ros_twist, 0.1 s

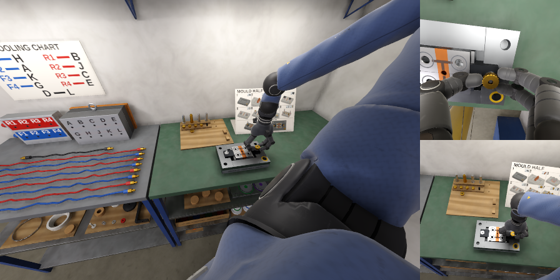R 342 -643 64, -1 0 -100, -52 -85 1, 24, tips 0 -24 158, 15 22 160, -15 22 160. Base. Head -44 40. Camera 113 -67 608, 55 -52 -65, -69 -72 0

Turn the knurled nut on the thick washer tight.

twist: {linear: {x: 0.002, y: 0.005, z: -0.002}, angular: {x: 0.07, y: -0.04, z: 1.82}}
gripper: {position: 0.020}
thumb: {thumb_x: 0.000, thumb_y: 0.000, thumb_z: 0.000}
index: {index_x: 0.000, index_y: -0.030, index_z: 0.000}
middle: {middle_x: 0.000, middle_y: -0.030, middle_z: 0.000}
cmd_vel: {linear: {x: 0.000, y: 0.000}, angular: {z: 0.00}}
head: {pan: 0.00, tilt: 0.00}
